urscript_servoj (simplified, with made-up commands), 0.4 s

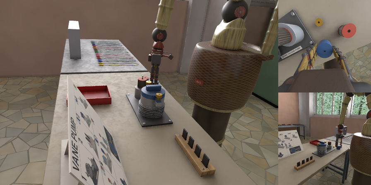R joints 32 17 51 104 1 7 10, 360 -204 62, 0 0 -100, -68 -74 0, 57. Torso joints 357. Base. Camera 1084 655 515, -53 -73 -43, -83 56 7
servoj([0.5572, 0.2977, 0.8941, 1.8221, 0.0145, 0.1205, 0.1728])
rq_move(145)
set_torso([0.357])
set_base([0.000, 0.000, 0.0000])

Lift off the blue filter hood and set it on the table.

servoj([0.5565, 0.3247, 0.9080, 1.8021, 0.0144, 0.0959, 0.1705])
rq_move(162)
set_base([0.000, 0.000, -0.0001])
